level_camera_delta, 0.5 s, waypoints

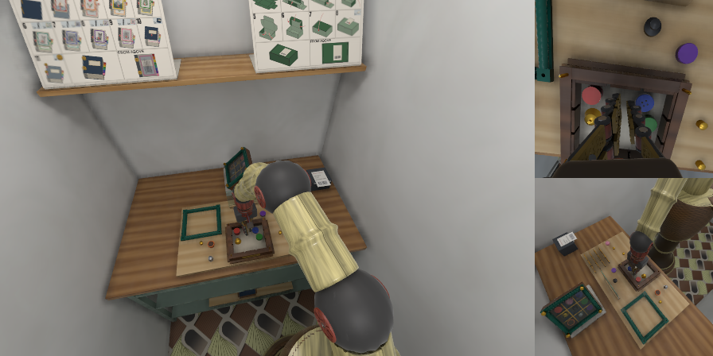R -91 926 510, 0 100 -1, 93 0 36, 9. Base. Camera 988, 0 74 67, 100 0 0

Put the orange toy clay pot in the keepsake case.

R504514497500491500501 B500500500
